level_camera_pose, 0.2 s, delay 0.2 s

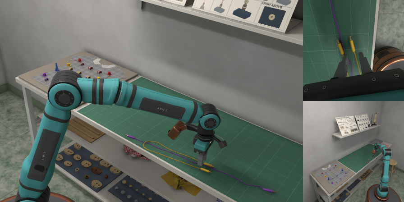R 251 1002 1141, 1 100 0, -48 0 -88, 30. Base. Camera 1054, 2 53 85, 100 -4 0
R563750535501600500452500412030 B500500500

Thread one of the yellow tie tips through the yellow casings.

R561752536500600500455500410030
